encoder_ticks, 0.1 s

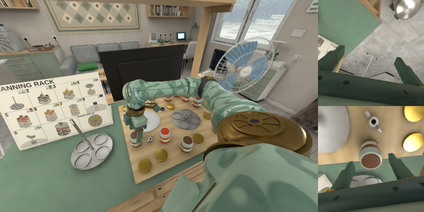R joints 78 62 -68 126 116 -105 24, 431 -237 86, 6 16 -99, -94 34 0, 74. L joints 90 64 -36 127 154 -153 120, 443 315 309, 43 -1 -90, -1 100 -1, 110. Torso joints 244. Base. Head -52 39. Camera 160 -67 489, 48 -61 -63, -78 -62 0
2931,2758,1277,3477,3369,850,2320,74,3075,2775,1638,3489,3795,307,3415,110,244,0,0,2048,1460,2492

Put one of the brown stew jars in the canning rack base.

2890,2751,1273,3470,3312,882,2299,74,3076,2775,1638,3490,3795,307,3415,110,244,0,0,2048,1461,2492
